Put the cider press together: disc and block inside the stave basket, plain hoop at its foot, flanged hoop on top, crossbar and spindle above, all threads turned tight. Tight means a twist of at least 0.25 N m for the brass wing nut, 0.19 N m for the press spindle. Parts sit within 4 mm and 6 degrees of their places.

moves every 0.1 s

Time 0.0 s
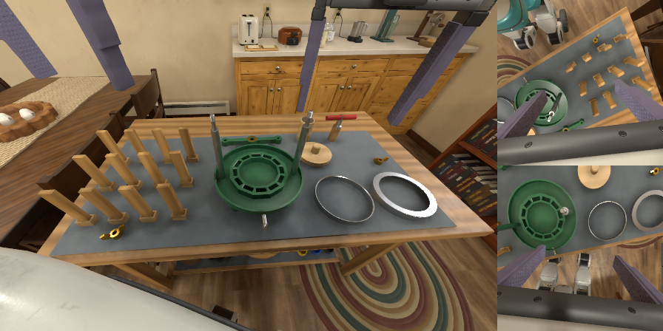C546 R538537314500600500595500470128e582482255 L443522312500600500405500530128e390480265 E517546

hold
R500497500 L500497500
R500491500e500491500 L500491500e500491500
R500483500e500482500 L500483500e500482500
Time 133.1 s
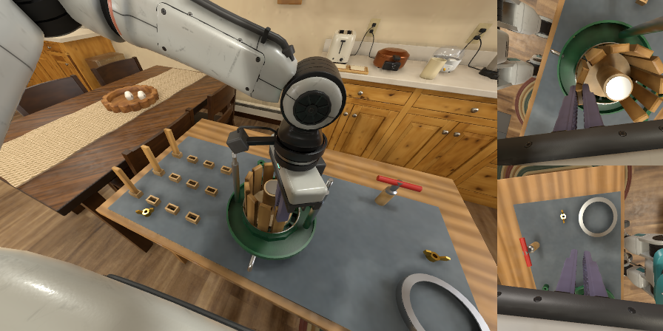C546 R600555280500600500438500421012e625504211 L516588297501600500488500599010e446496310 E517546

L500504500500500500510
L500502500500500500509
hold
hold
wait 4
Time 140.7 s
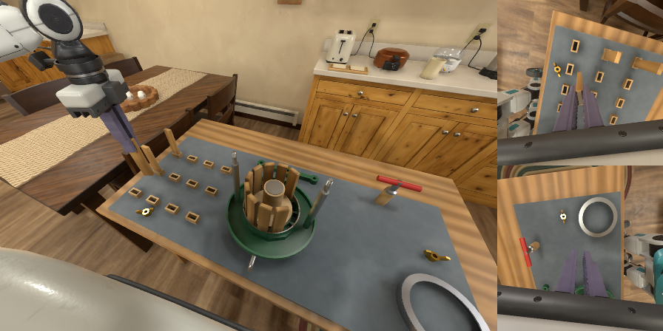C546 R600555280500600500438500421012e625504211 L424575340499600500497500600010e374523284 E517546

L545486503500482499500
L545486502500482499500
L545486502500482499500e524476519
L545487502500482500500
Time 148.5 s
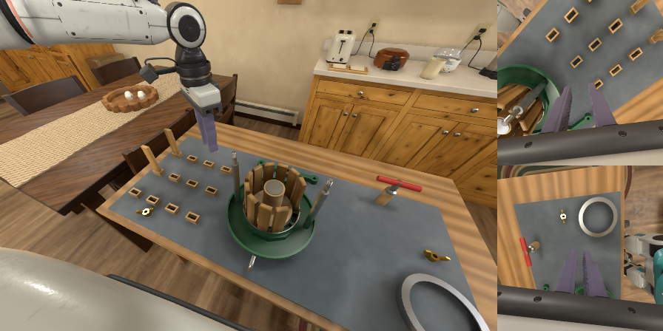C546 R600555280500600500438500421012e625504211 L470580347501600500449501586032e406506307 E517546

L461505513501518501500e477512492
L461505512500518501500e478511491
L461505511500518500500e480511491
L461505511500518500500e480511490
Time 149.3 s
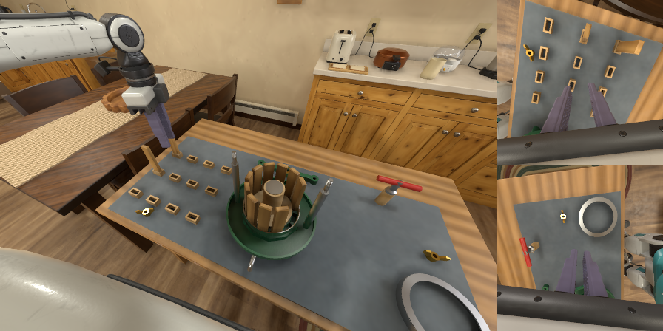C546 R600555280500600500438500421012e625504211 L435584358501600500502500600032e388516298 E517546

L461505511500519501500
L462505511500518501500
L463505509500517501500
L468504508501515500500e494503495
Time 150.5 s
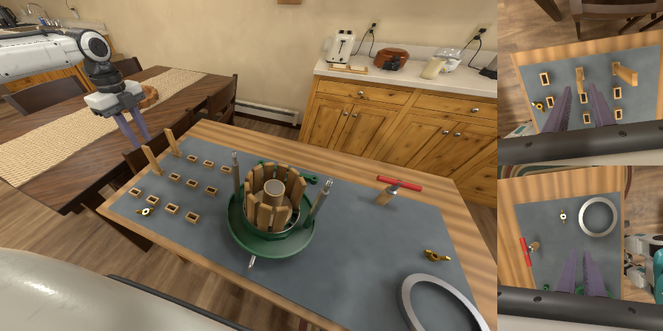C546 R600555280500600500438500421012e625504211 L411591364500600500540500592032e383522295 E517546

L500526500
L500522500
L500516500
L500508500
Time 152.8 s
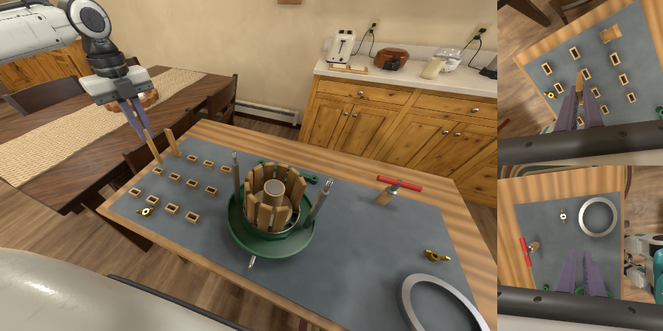C546 R600555280500600500438500421012e625504211 L426577354500600501571500571010e382519293 E517546

L535485475500518499500
L535486474499518499500e505490502
L535486475499518500500
L535486475499518500500
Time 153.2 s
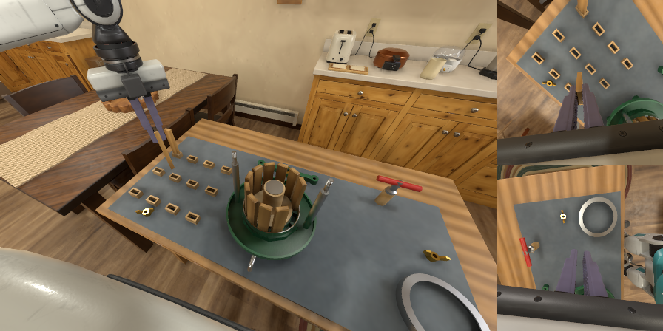C546 R600555280500600500438500421012e625504211 L441570343500600501588500548010e384516294 E517546

L535487475499518500500
L536487475500517499500
L536486476500517499500e515485507
L536486476499518499500e518483508
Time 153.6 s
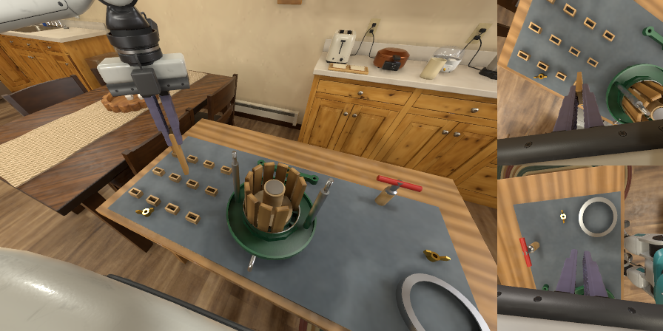C546 R600555280500600500438500421012e625504211 L457564332500600501597500523010e390510297 E517546

L536486477499518500500e520485510
L537487478500518500500e523484510
L537487478500518500500
L538486478499518499500
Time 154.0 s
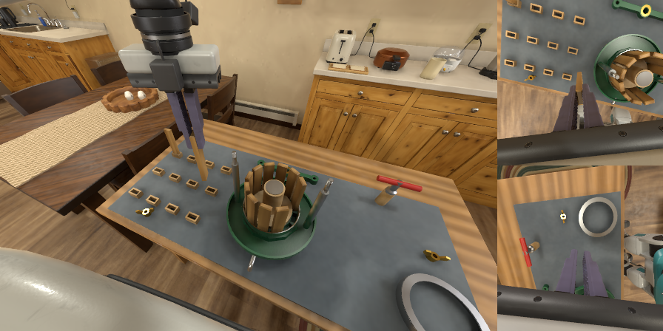C546 R600555280500600500438500421012e625504211 L473558321499600501600501495010e400503302 E517546

L538486479499518499500
L538487480500518499500e531485507
L538487480500518499500e533484505
L539486481500517500500e535486505
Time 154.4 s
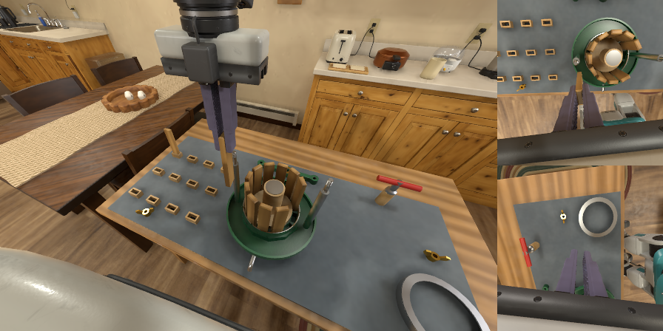C546 R600555280500600500438500421012e625504211 L490552312500600500595500468010e414497305 E517546

L540486483500517500500e537488505
L540487484500518499500e538490504
L540487485500518499500e538492502
L541488486500518499500e541493500
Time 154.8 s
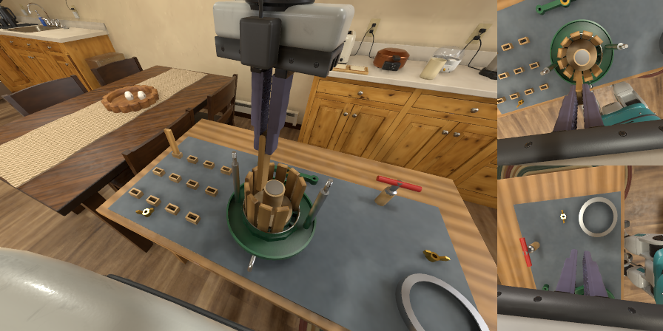C546 R600555280500600500438500421012e625504211 L508546305500600500582500443010e432492307 E517546

L541491487500518499500e541496498
L538503489500518500500e537502500
L533518491500517500500e531508503
L520533495500513499500e517514508
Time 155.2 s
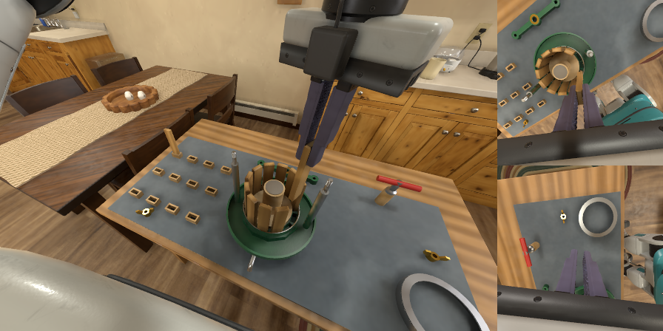C546 R600555280500600500438500421012e625504211 L524550300499600500564501423010e449492307 E517546

L508543499500509499500e504518511
L501548500500505499500e499520512
L499548500e499519511
L500543500e500517509
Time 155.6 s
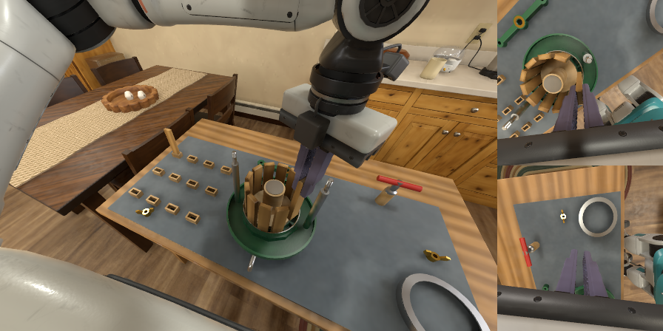C546 R600555280500600500438500421012e625504211 L524571300500600500559500419010e450501311 E517546

L500536500e502514507
L500527500
L500519500
L500510500
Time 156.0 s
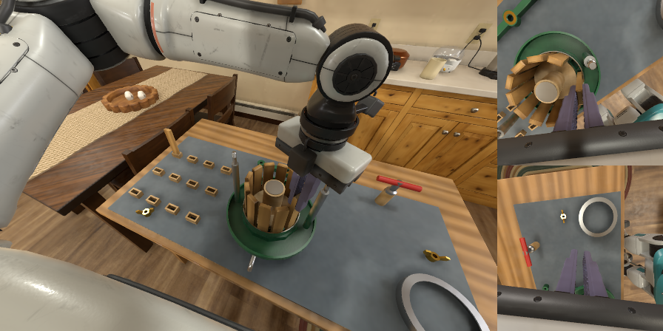C546 R600555280500600500438500421012e625504211 L525582300500600500559500420010e451506314 E517546

hold
hold
hold
L500502501
L500504501499499501500
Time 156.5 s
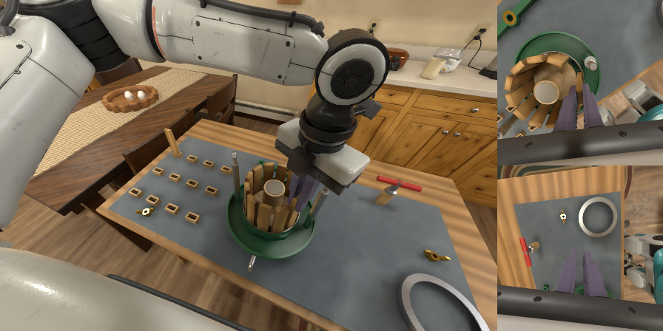C546 R600555280500600500438500421012e625504211 L525583301500600500560500420010e451507314 E517546

L500505500
L500505500500500500500
L500505500
L500505500
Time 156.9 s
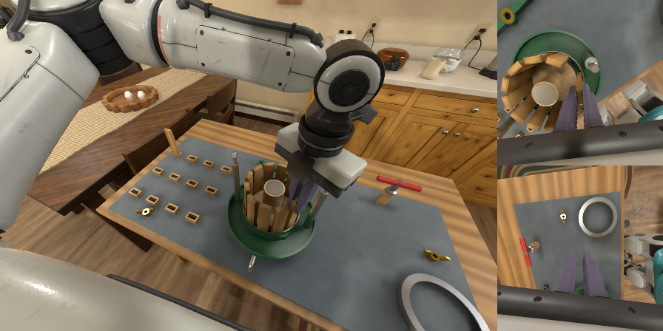C546 R600555280500600500438500421012e625504211 L525585301500600500560500420010e452508315 E517546

L500505500
L500506500
L500505500
L500505500
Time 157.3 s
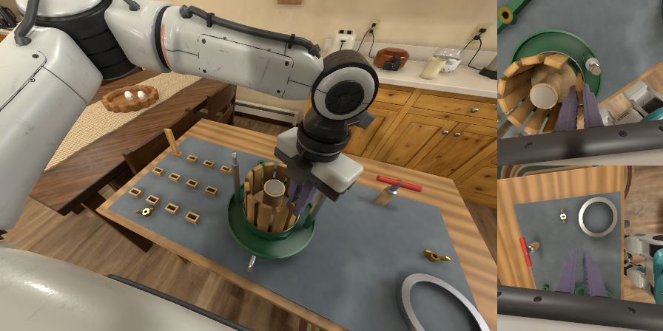C546 R600555280500600500438500421012e625504211 L525588301500600500560500420010e452509315 E517546

L500505500
L500505500500500500510
L500503500500500500509
hold
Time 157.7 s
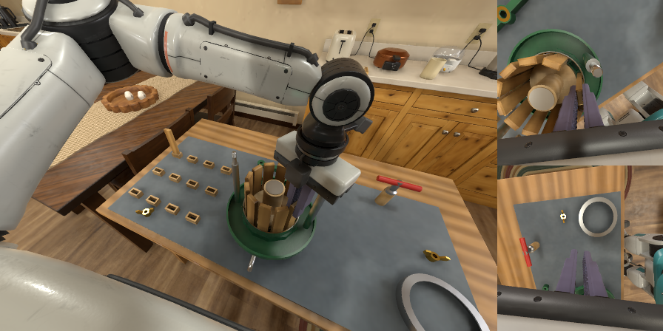C546 R600555280500600500438500421012e625504211 L525589301500600500560500420010e452510316 E517546

hold
hold
hold
hold
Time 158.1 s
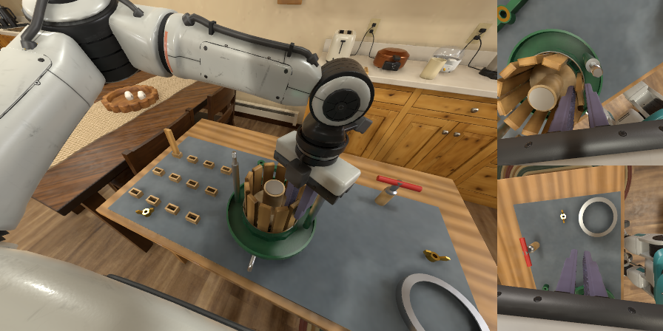C546 R600555280500600500438500421012e625504211 L525589301500600500560500420019e452510316 E517546

hold
hold
hold
L500491500e499492497
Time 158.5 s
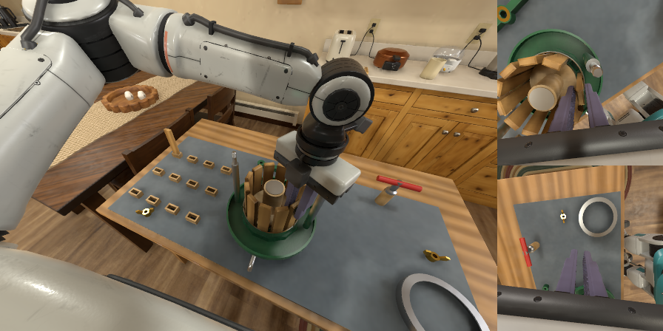C546 R600555280500600500438500421012e625504211 L525589300500600500560500420019e452510316 E517546

L500480500
L500471500500498500500
L499464501500495500500
L496460505500489500500e493481492
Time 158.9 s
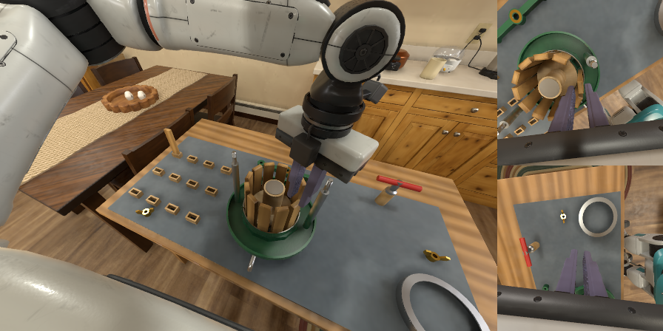C546 R600555280500600500438500421012e625504211 L524575301500600500564500424019e450504313 E517546

L491460510500484500500e489480491
L484469520500482500500e483487495
L478480529500482501500e478494498
L474493535499482501500e476500501
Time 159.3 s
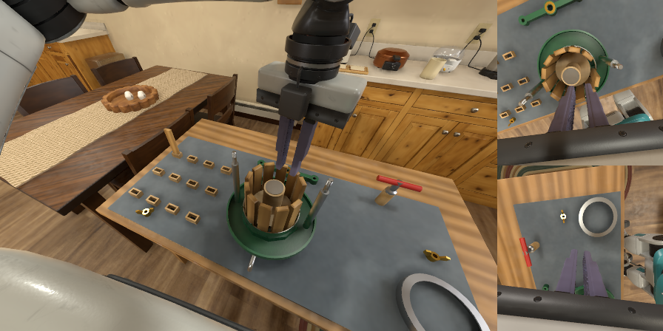C546 R600555280500600500438500421012e625504211 L517563311500600500583500444019e443498311 E517546

L473503536500482500500e474504503
L471509535500481500500e474506503
L470510534500481500500e475507502
L470509533501482500500e476508501
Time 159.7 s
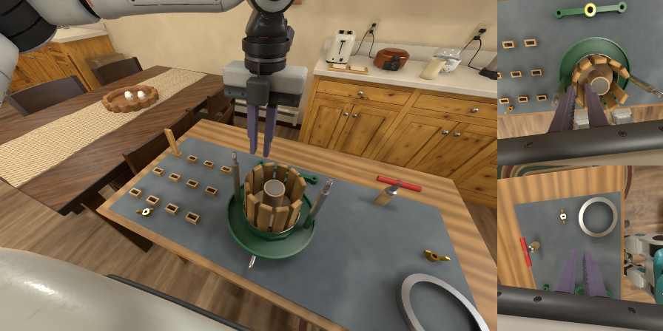C546 R600555280500600500438500421012e625504211 L504567327500600499595499470019e431501312 E517546

L469509532501482501513e478508500
L467509531500482501500e478507499
L467509530500482500500e478507498
L466509529501482500500e479507497
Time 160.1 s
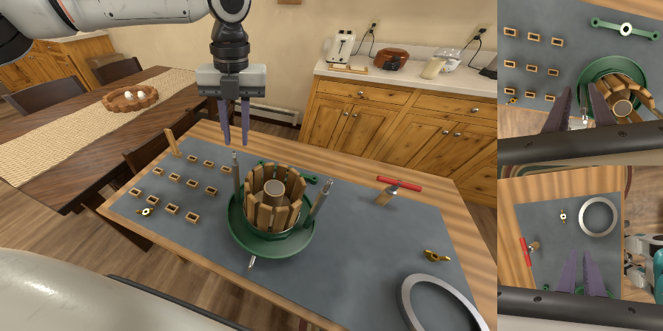C546 R600555280500600500438500421012e625504211 L489571340500600499600500497032e421504312 E517546

L466509529501482501500e481507497
L466508529500482501500e483507497
L465509528500481500500e483508497
L464510527500481500500e484508497
